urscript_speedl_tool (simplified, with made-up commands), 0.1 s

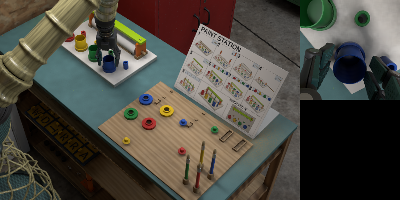R -183 1331 1472, 0 100 0, 100 0 -9, 65. Base. Camera 1407, 0 73 68, 100 0 0

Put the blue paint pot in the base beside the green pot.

speedl(in_tool([0.000, 0.000, 0.000, 0.00, 0.00, 0.00]), a=5)
rq_move(95)
set_base([0.000, 0.000, 0.00])
